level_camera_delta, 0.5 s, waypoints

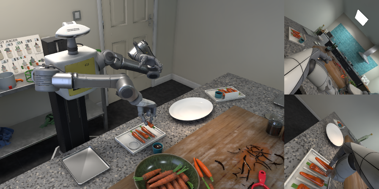R 37 697 973, 13 98 -18, 81 0 58, 3, tips 16 37 134, 17 63 135, 7 48 68, -11 46 60. L 49 541 1305, -7 8 -99, -100 -5 7, 104, tips 9 10 133, 25 -112 135, 6 -113 135, -11 -113 131. Base. Camera 777, 0 49 87, 100 -1 0

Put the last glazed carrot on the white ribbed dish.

R524522526500488500497t501514496i502488496m500499500r500499500 L500500500501501499500 B500500500
